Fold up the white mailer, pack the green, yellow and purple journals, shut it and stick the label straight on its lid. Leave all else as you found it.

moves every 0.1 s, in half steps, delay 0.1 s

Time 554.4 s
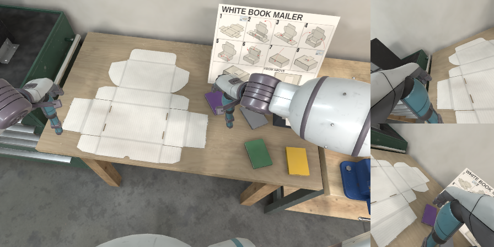C562 R534676360500600500476500597119t521486652i530630654m506630655e625584266 L401670350500600500524500403119t522514652i530370654m506370654e326660255

hold
Lt500502500i500497499m500499500
Lt500510496i500488494m500493496
Lt499519490i500478486m500483489
Lt501524485i500475480m500479486
Lt499521483i500482483m500480484
Lt501513488i500491491m500490490
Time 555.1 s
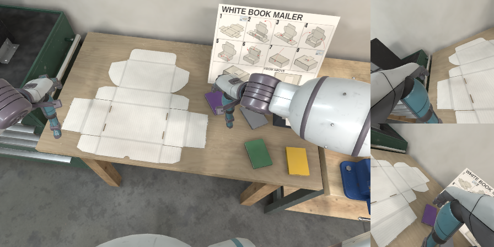C562 R534676360500600500476500597119t521486652i530630654m506630655e625584266 L401670350500600500524500403119t522536640i530347638m506351642e326660255

Lt499506493i500495495m500491491
Lt499502497
Lt500500498
Rt500498500i500503499m500501500
Rt500490496i500512494m500507496
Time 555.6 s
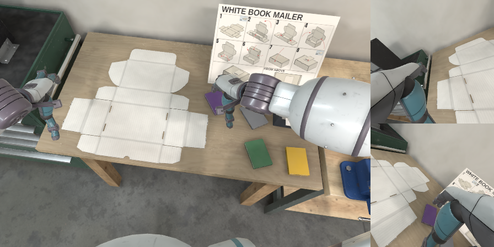C562 R534676360500600500476500597119t521486652i530630654m506630655e625584266 L401670350500600500524500403119t521544630i530340630m506339631e326660255

Rt499481490i500520488m500512492
Rt501475483i500524482m500521485
Rt501479483i500520482m500520484
hold
Rt498495494i500505494m500510491
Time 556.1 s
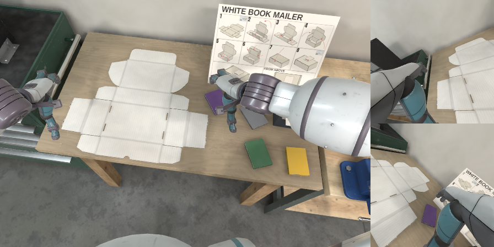C562 R534676360500600500476500597119t522459634i530657634m506653638e625584266 L401670350500600500524500403119t521543631i530340630m506339631e326660255

Rt499498497
hold
hold
R500502500 L500502500
hold
Re499492504 Le501494496
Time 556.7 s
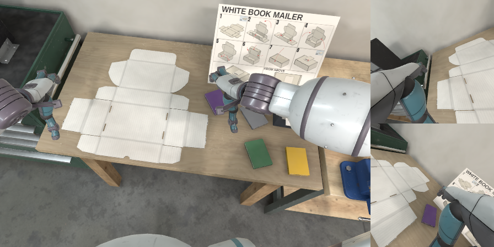C562 R534676360500600500476500597119t521455630i530660631m506661631e625584266 L401671350500600500524500403119t521543631i530340630m506339631e326660255

hold
Re499486508 Le499490494
Re499486508 Le499490492
Re499482508 Le499486492
Re499484510 Le499488492
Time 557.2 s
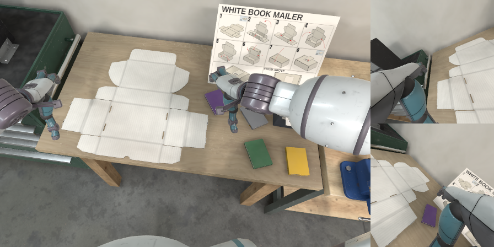C562 R534676360500600500476500597119t521455630i530660631m506661631e625581267 L401670350500600500524500403119t521543631i530340630m506339631e326658254

Re499482510 Le499486492
R500502500e498482512 L500502500e499486490
Re500482514 Le499484490
Re500480514 Le499482490
Re500480514 Le500480488
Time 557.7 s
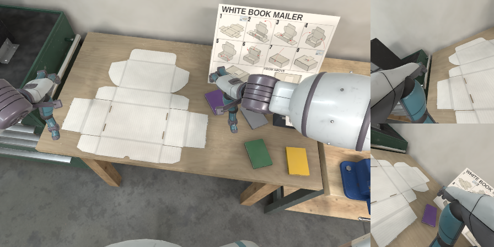C562 R534676360501600500476500597119t521455630i530660631m506661631e625576270 L401670350500600500524500403119t521543631i530340630m506339631e326654251

Re500480516 Le500480488
Re500480516 Le500478488
Re499480518 Le500478488
Re501482518 L498502500e500476488
Re501482518 Le500474488
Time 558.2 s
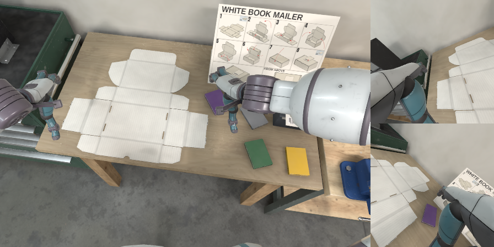C562 R534676360501600500476500597119t521455630i530660631m506661631e625570275 L401671350500600499524500403119t521543631i530340630m506339631e326647248

Re501482518 L500502500e500476488
R500502500e501482520 Le501476490
Re501484520 Le502474488
Re503484521 Le502472488
Re503484521 L500502500e502470488
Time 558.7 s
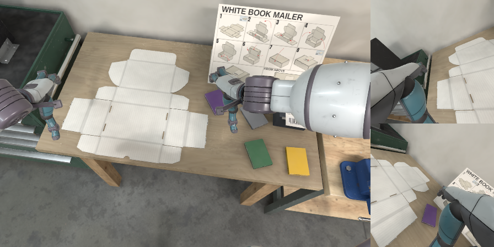C562 R534677360501600500476500597119t521455630i530660631m506661631e625566279 L401671350500600499524500403119t521543631i530340630m506339631e326642246

Re501484520 Le502470488
Re501484518 L500502500e502470488
Re501484518 Le504470488
Re499484518 Le504468488
Re499484518 Le504468488
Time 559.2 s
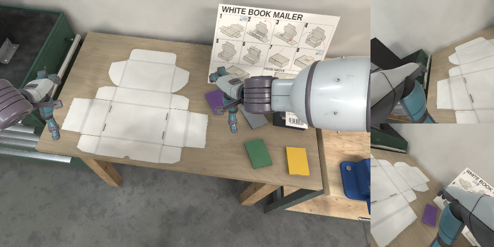C562 R535677360501600500476500597119t521455630i530660631m506661631e625561285 L401671350500600499524499403119t521543631i530340630m506339631e327633243

Re498484518 Le506468489
Re498482518 Le506466489
Re496482516 Le508464489
R500500498e494482515 Le508466489
Re494482513 Le508468489
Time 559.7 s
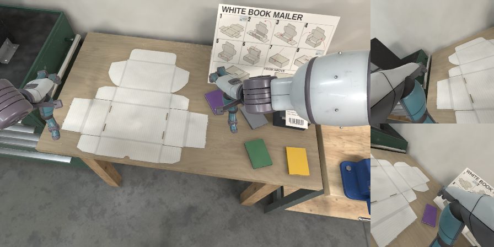C562 R534677360501600500476500597119t521455630i530660631m506661631e624556290 L401671350500600499524499403119t521543631i530340630m506339631e328624240

R500500500500500502500e492484511 Le508468489
R500500500e493486509 L498500500e508470489
Re493486507 Le507472491
Re493486505 Le509474491
Re493488505 Le509476491
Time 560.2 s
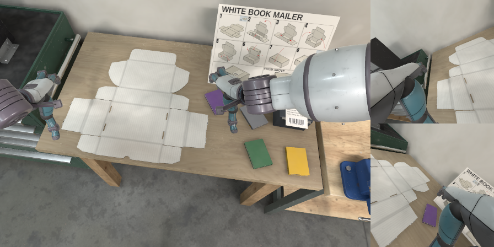C562 R534677360501600499476501597119t521455630i530660631m506661631e621550293 L401671350500600499524499403119t521543631i530340630m506339631e331615237

R500496500e494488503 L500494500e509476493
Re494490503 Le507482493
Re494492501 Le507484493
R498496500
Re496494499 Le507486495
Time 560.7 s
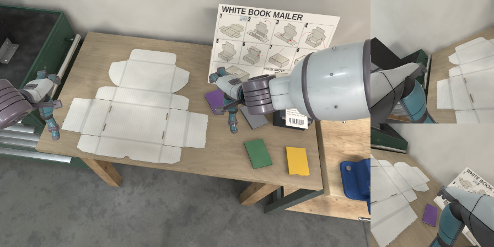C562 R535677360500600499476501597119t521455630i530660631m506661631e619548294 L401671350500600499524499403119t521543631i530340630m506339631e333611235

L500500500
R499488504
Re496498499 L500502498e502496498
hold
R497492504 L500490502
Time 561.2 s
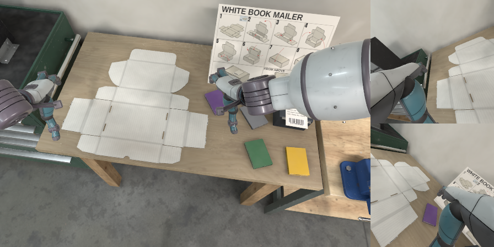C562 R535677360501600499476501597119t521455630i530660631m506661631e618547294 L401672350500600499524499403119t521543631i530340630m506339631e334609235

hold
hold
hold
R480462495498496500500t501502501i500498501m500498501 L501460480498504500500t501498501i500502502m500502502
R459428492498492500500t501505504i500495505m500495505 L502426458496510499500t501495504i500506505m500505505
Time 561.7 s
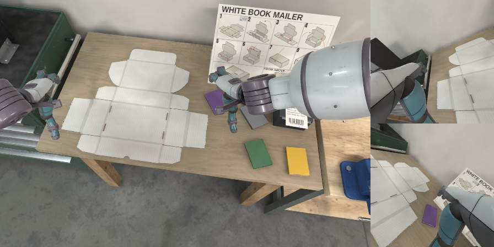C562 R534676360500600500476500597119t521455630i530660631m506661631e618547294 L401671350500600500524500403119t521543631i530340630m506339631e334608234

R443406490498490498500t501507508i500492508m500492508 L498408443498512500500t500492508i500509508m500508508
R439416486496490497500t500510510i500490510m500490510 L497424433494514499500t500490509i500511509m500510509e476456456
R433426489496490497500t500512509i500489509m500489509e460444498 L498440425492516499500t500489509i500511510m500511510e473460448
R426436492496488497500t500511507i500489508m500489508e473474504 L500452425492516499500t500490507i500511509m500511509e475468444
R419456489494484499500i500489508m500489508e481506518 L503478450494512499500i500511508m500512508
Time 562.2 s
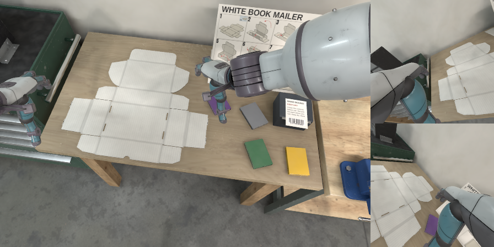C562 R518655357502600497467503594119t521469642i530647643m506648643e606529293 L401651333500600496511496401119t521530642i530354643m506352644e326597220

R417464490494484499500t500504503i500489508m500489508e477508523 L502488482i500511507m500512507
R447484493496490499500t500503501i500488507m500488507e477506519 Lt500498501i500511506m500511506
R478492499t500502501i500488505m500488504e493500505 Lt500498501i500511505m500511504
Rt500504502i500488503m500489502e502504500 Lt500495503i500511504m500511503
Rt500507504i500489501m500489501 Lt500492504i500510502m500511501
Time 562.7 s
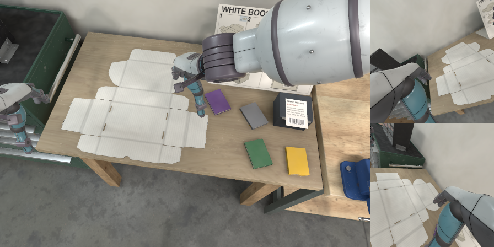C562 R504649355504600494459507591119t522477646i530629654m506629654e603530297 L401649329500600494507494400119t521523647i530371653m506370654e326597219

Rt500509505i500492500m500490500 Lt500490505i500508501m500509501
Rt500510505i500492500m500489500 Lt500490505i500508500m500509500
R500502502t500511503i500492500m500490500 Lt500490503i500508500m500510500
Rt500511502i500490500m500489500 L498500502t500490502i500510500m500511500
Rt500508500i500494500m500495500 Lt500489501i500510500m500505500e502518500
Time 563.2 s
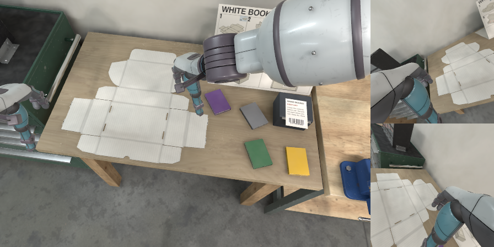C562 R505649355503600494459507591105t522489653i530615654m506614654e603530297 L401649328500600494507494400107t521511652i530384655m506385655e326597219

Rt500507500i500494500m500495500 Lt500491500i500504500m500505500e506536501
Rt500508500 Lt500493499i500503500m500504500e508544501
Rt500510500 Lt500492500i500502500e508542501
Rt500506500 Lt500491500e510544503
Rt500506500 Lt500497500i500503500m500503500e510544503
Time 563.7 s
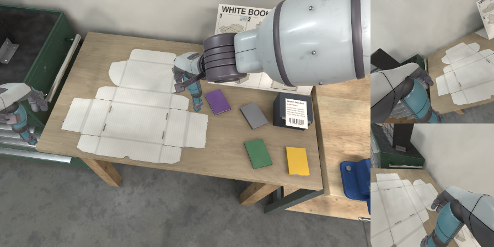C562 R505649355503600494459507591083t522503653i530606654m506606654e603530297 L401649328500600494507494400082t521496654i530394655m506394655e327605219

Rt500502500i500499500 Lt500502500i500499500m500501500e512544504
Rt500507500i500495500m500497500 Lt500501500i500500499e514546504
Rt500502500i500500501m500499500 Li500501500e516548504
Rt500502500i500501500 Lt501488500i500508500m500504500e518548504
Rm500501500 Lt500500499i500500501m500499500e520548505
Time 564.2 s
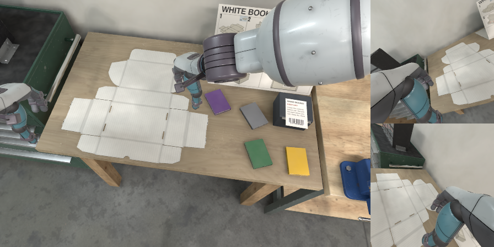C562 R505649355503600494459507591073t522511653i530603655m506604654e603530297 L401648328500600494507494400078t521493654i530395654m506395655e330617219

Lt500499500i500497500e521550507
Le523552507
L502502500498500500500e519540507
hold
L500500500
